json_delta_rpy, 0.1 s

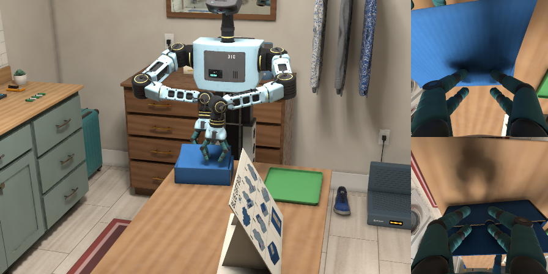R 403 -27 947, 32 2 -95, -5 100 0, 29, tips 19 -23 131, 19 22 131, -19 23 131, -19 -23 131. L 534 58 971, 9 -5 -99, -4 100 -5, 38, tips 18 26 131, 19 -28 131, -19 -27 131, -19 28 131. Base. Camera 2502 574 1842, -90 -25 -36, -27 96 -1

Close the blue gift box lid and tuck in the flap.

{"right": {"position": {"x": 10.3, "y": -4.9, "z": 16.1}, "rotation": {"roll": -0.6, "pitch": 6.0, "yaw": 0.0}}, "left": {"position": {"x": -0.6, "y": 0.0, "z": -1.2}, "grip": 0.35}}
